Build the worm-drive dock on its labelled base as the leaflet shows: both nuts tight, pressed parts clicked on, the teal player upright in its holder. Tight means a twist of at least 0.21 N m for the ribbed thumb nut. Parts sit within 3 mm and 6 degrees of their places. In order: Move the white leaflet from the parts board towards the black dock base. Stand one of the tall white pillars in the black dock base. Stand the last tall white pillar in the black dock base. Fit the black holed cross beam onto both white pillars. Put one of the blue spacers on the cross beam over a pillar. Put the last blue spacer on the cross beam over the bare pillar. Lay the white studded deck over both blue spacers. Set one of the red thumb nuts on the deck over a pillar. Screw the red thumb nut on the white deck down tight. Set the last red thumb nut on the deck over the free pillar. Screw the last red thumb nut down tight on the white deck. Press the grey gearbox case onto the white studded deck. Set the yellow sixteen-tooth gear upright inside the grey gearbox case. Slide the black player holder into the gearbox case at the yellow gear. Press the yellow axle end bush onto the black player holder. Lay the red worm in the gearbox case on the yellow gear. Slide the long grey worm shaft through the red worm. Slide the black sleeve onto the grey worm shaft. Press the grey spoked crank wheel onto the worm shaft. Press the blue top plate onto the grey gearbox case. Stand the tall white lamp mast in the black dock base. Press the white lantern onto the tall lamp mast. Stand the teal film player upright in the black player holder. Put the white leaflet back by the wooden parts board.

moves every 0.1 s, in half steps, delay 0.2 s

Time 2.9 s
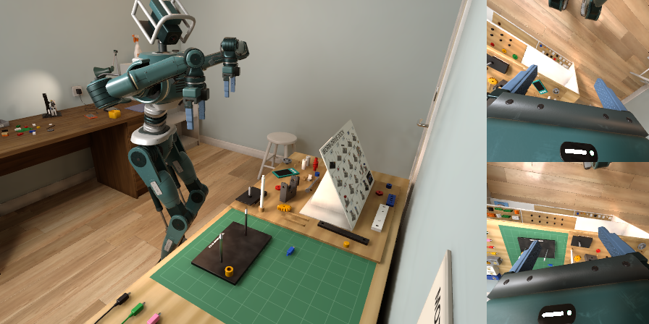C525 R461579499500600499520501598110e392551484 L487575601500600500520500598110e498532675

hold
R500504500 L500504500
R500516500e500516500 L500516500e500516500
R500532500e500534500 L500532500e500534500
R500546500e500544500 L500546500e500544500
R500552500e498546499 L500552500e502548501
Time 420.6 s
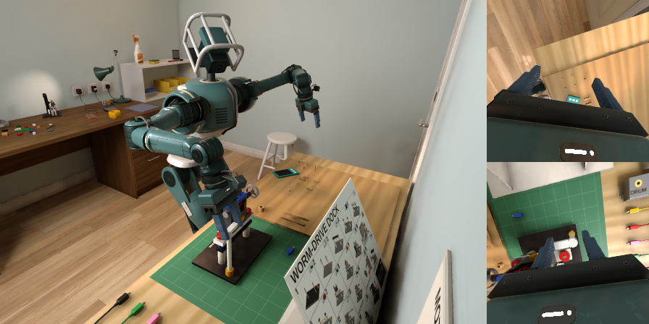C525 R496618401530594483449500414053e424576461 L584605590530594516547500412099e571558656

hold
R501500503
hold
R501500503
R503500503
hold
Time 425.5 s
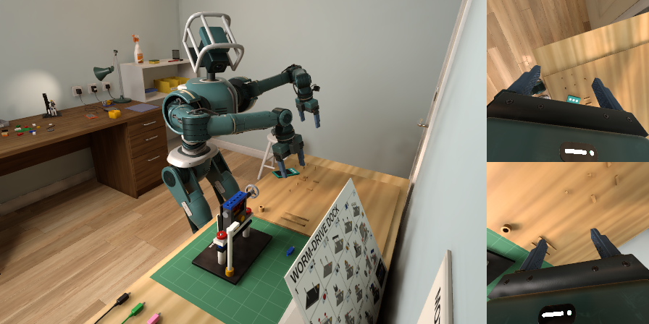C525 R551623501530595503573475563084e466571464 L584605590530594516547500412099e571558656

R502532607486440496500
R499534606486438496500
R493536603484434496500e556504537
R486538599483432493500e552506537
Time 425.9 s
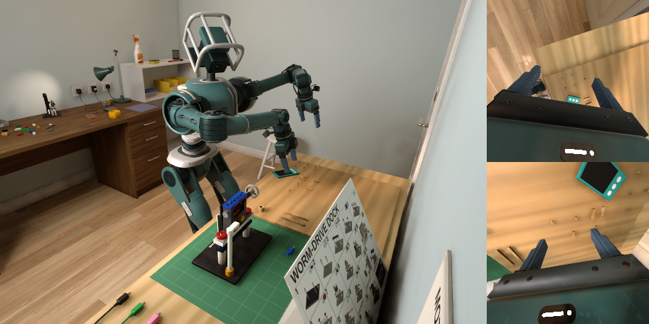C525 R552630525531595507537482591084e478573470 L584605590530594516547500412099e571558656

R479538586483430493500e540508530
R474540572485432494500e532510527
R476534553488444493500
R480524537492458494500
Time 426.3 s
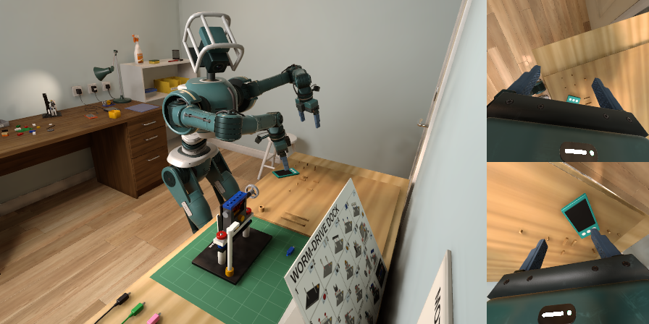C525 R548640548530595511479495598084e491575479 L584606590530594516547500412099e571558656

R488514519496476498500
hold
hold
hold
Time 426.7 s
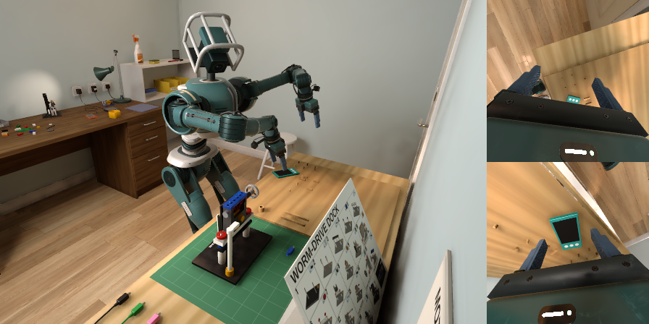C525 R545643553530594513459500591084e493576480 L584605590530594516547500412099e571558656

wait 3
R503516499501502498500
R505532498502502496500
R504538500
R503538499
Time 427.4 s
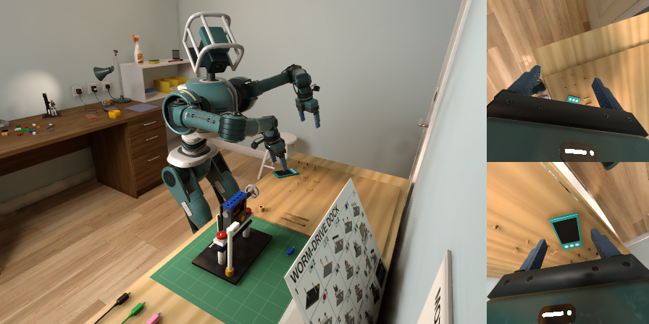C525 R546645552531594513460500592084e493578480 L584605590530594516547500412099e571558656

R500534500
R500528500
R500516500
hold
